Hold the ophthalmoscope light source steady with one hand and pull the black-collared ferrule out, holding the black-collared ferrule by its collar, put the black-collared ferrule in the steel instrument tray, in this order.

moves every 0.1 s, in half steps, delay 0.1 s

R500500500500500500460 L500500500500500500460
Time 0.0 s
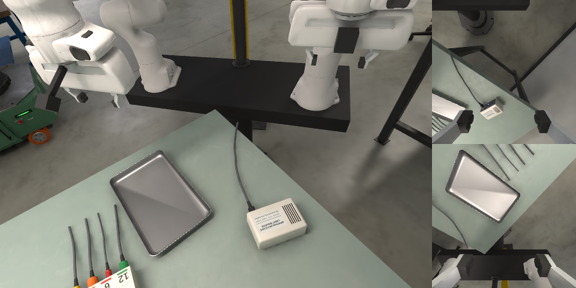C549 R428582352500600500405500530080e409521470 L552582365500600500595500470080e587518479

R512506496498498500500 L495504491502496502460
R529514491498494498500 L484512474507490505460
R556528481496488499500 L468522450514480510500
R581540473492484499500 L455532430518472513500
R598548468490480498500 L446540415523466515460
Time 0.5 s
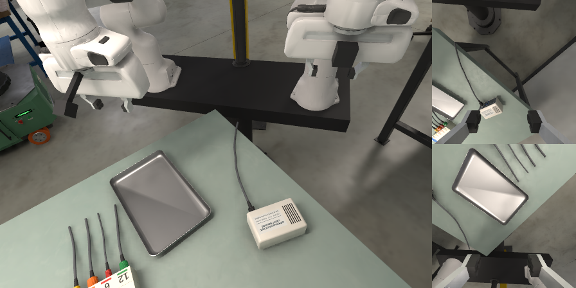C549 R434585350501600498403501526061e411522468 L548584359496600505597505478061e584516471

R604552466490478498500 L441542410527464516460
R606554463488476500500 L437544409529462516500
R608556465488476500500 L439548408528462514500
R606556463486478498500 L439550410530464511500
R601560460486478498500 L439550408532466511500
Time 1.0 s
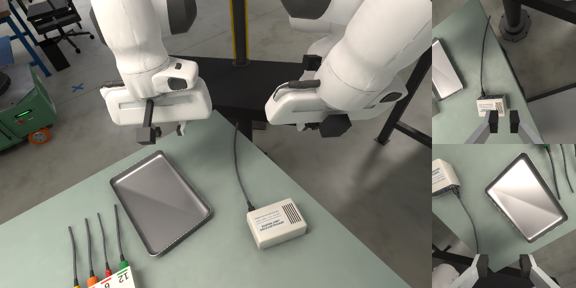C549 R465600340504599488400504503040e418530457 L531597333476593527596519519004e573515435

R601564460488478500500 L439554410534466509500
R601566460488478500500 L442558412536466509500
R594568457486478500500 L443562418537468506500
R586572454486478500500 L446566423537470506500
R572570458488480502500 L454566440533474505500
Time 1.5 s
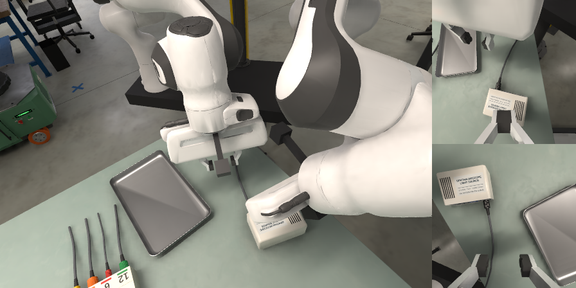C549 R491618329507597479402503482040e429546444 L515612309459579546584512554000e563533400

R555564463488484502500 L467564457529478504500
R534548470490488500500 L478550475523484503500
R517536477494492499500 L488538490514490502500
R506520487 L496520499507494503500
L498506500502498502500
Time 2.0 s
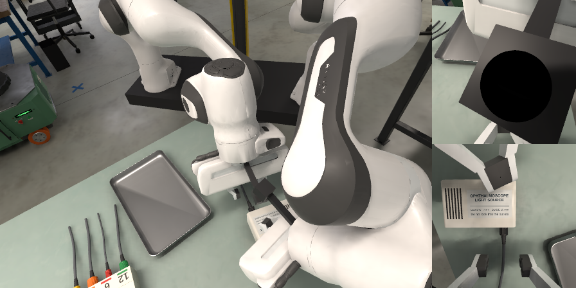C549 R502632321509596473405500470040e437565437 L508626301450568555574500567000e561554383

R500500498498500500500
hold
hold
R502504498 L500508500
R501510494 L496522503
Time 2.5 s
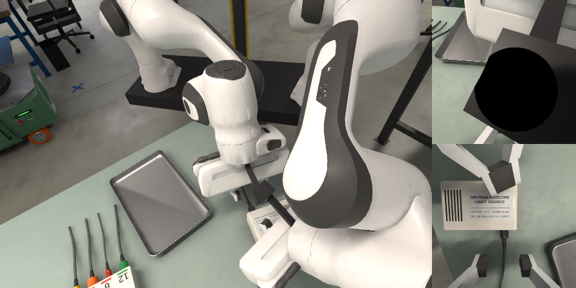C549 R502632321509596472405500470040e437566436 L508627301450567555574500568000e561554382

R500520490 L496528503
R502528486 L496524501
R504532485 L500516498
R504534485 L500510500
R502528486 L500506502
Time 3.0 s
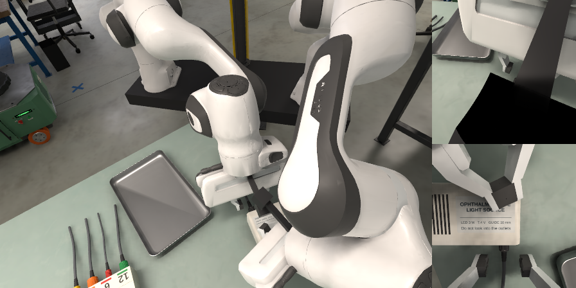C549 R503638318509596473405500470040e439573434 L508632301450567555574500568000e560556381

R502524490 L500506500
R503516493 L500506500
R501510496 L500506500
R501506496 L500510500
L500516500
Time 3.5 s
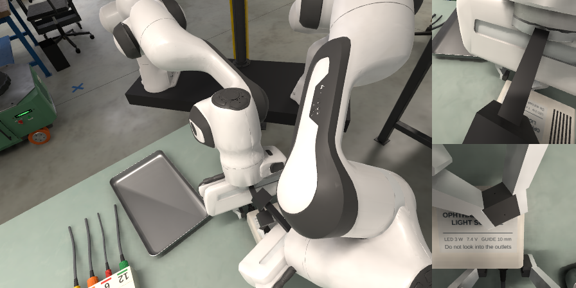C549 R503643315509596472405500470040e440581433 L507634301450567555574500568000e560557381

L500518500
hold
hold
R500502500500500500460
hold
hold
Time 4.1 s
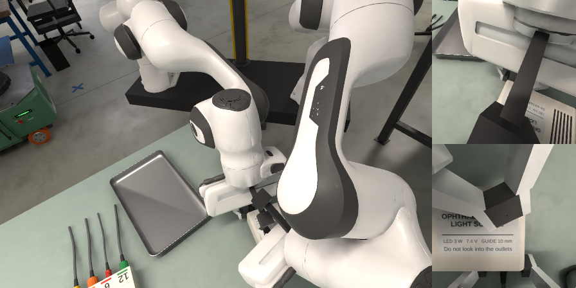C549 R504644315509596472405500470040e440582433 L507634301450567555574500567000e560557381

hold
hold
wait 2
R498500500 L502520502
R496500503 L502522502
R495500509
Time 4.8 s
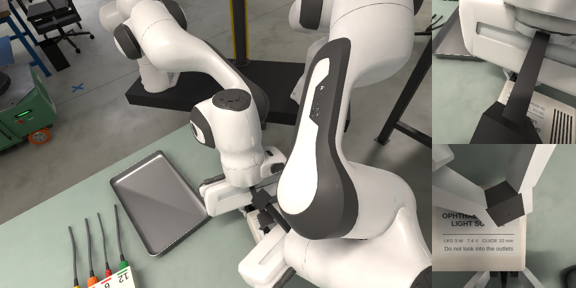C549 R504644315509596472405500470014e440582433 L507634301450567555574500567000e560557381

R494500513
R493500517 L500524502
R491500522
R490500526
R490500528
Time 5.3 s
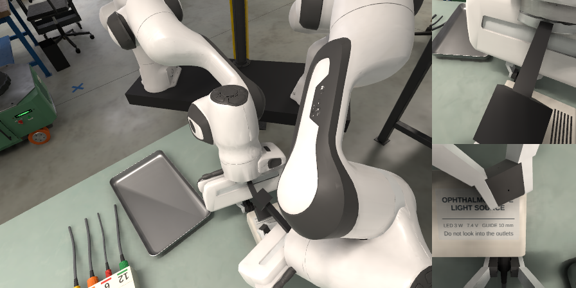C549 R502644319509595472405500470014e438573434 L507634301450567555574501567000e560557381

R490500526
R491502522
R496502515
hold
hold
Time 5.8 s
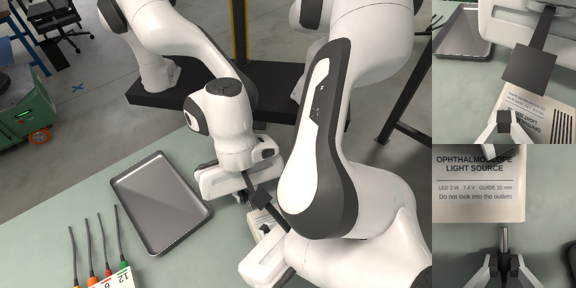C549 R500644325509596472405500470014e436564437 L507634301450567555574501567000e560557381

hold
hold
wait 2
R502500498
R501500496
hold
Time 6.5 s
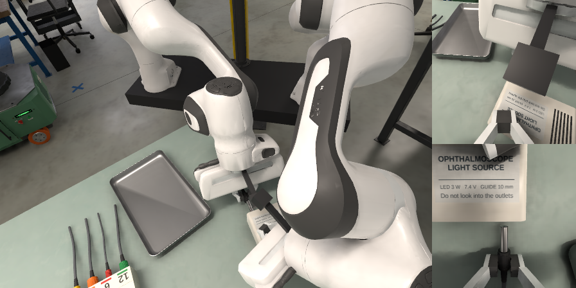C549 R500644325509596472405500470014e436564437 L507634301450567555574501567000e560557381

hold
R498498500 L502522502
R494486503 L502512500
R486472502 L502500500
R464460502500504500500 L506478499
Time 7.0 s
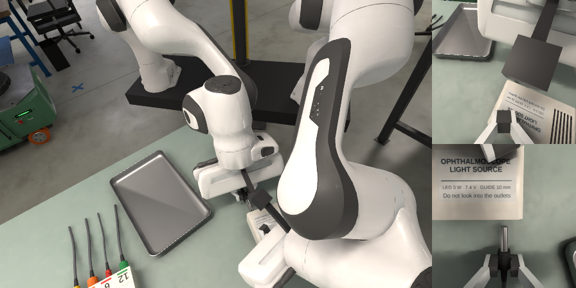C549 R500642325509596472405500470014e436563437 L507634301450567555574500568000e560557381

R439456499502508500500 L508452499
R416458495504510499500 L512434498
R408470492504510501500 L516434500
R401484489502512502500 L520442501
R401492487502512500500 L520448501
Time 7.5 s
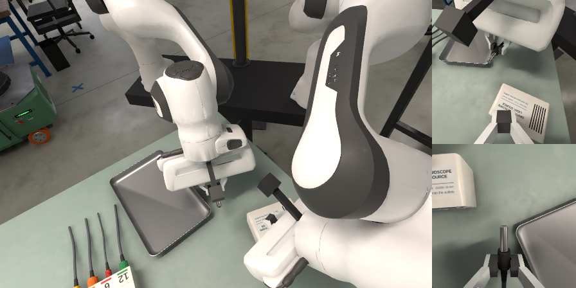C549 R480632324506596473403500477014e428551440 L511620301450567554574500568000e562552383

R398500483502512500500 L516464501
R402510483502510502500 L512478500
R415524485502510502500 L506490501
R427538487502510502500
R448546492
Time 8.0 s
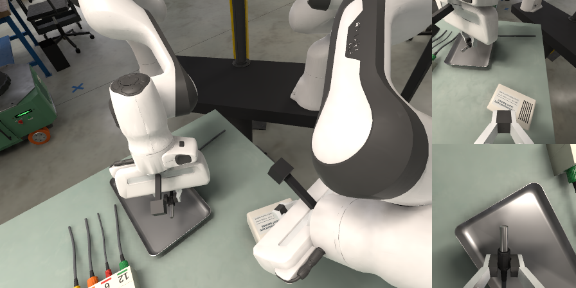C549 R455635320503596474401500488014e419548440 L514613301450567555574500568000e564549385

R469544493500502500500
R485534496
R494526499
R500514500
R502510500
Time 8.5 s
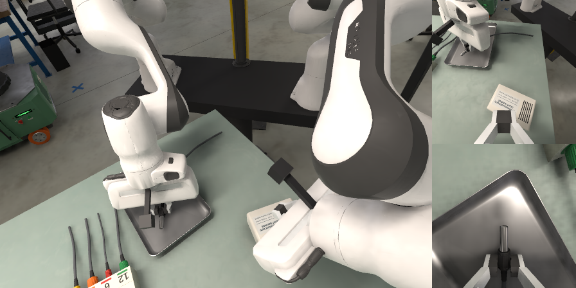C549 R448644319503597474401500489014e416552437 L514613301450567555574500568000e564549385

R500506500
hold
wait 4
R500498502
hold
hold
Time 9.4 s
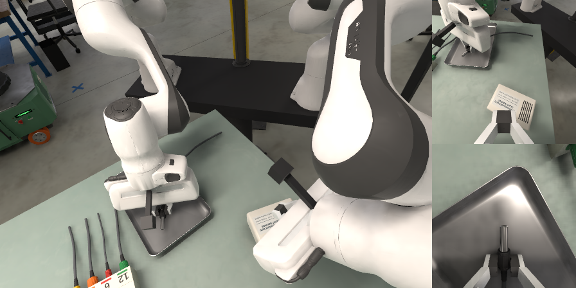C549 R449646319503597474401500489014e416552437 L514613301450567555574500568000e564549385

hold
R500502500500500500529
R500500500
hold
hold
hold
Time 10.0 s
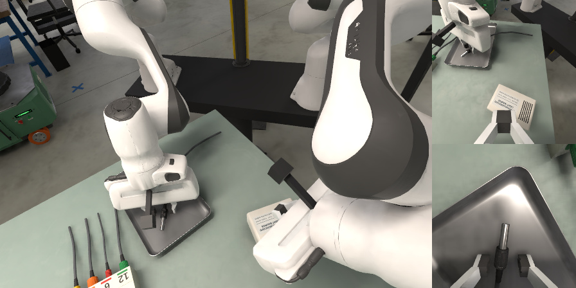C549 R449645319503597474401500489043e416552437 L514613301450567555574500568000e564549385

hold
R500498500
R500486500
R500468502
R499446506
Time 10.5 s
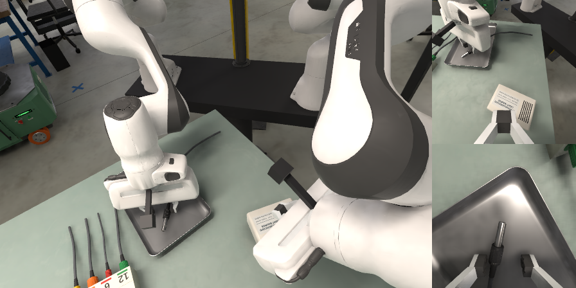C549 R448644319503597474401500489043e416552437 L514613301450567555574500568000e564549385

R499430508
R498422512
R499424518
R497438519
R498458514
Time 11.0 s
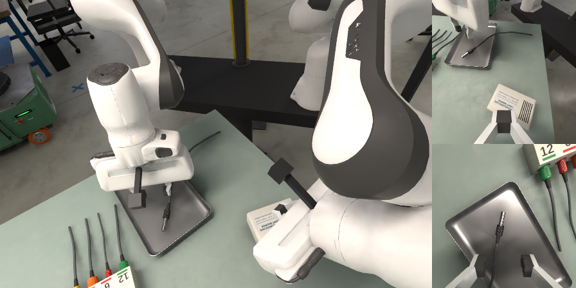C549 R448626322503596474401500489043e415542444 L514613301450567555574500568000e564549385

R499480506
hold
hold
hold
R500500500
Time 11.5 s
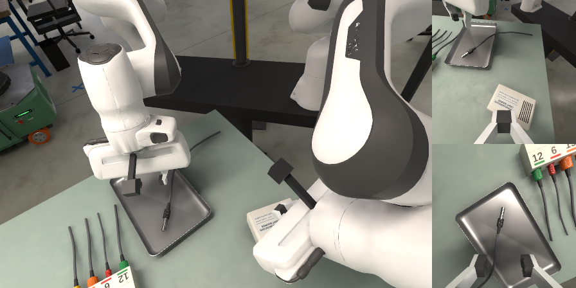C549 R448620324503597474401500489043e415539447 L514613301450567555574500568000e564549385

hold
hold
hold
hold
hold
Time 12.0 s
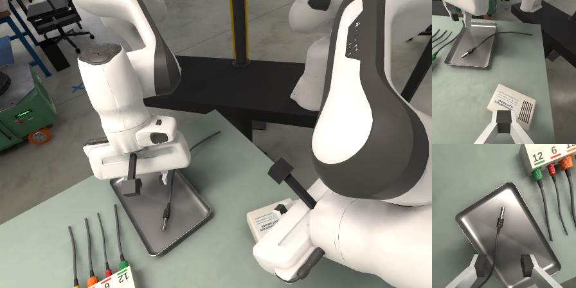C549 R448620324503597474401500489043e415539447 L514613301450567555574500568000e564549385

done
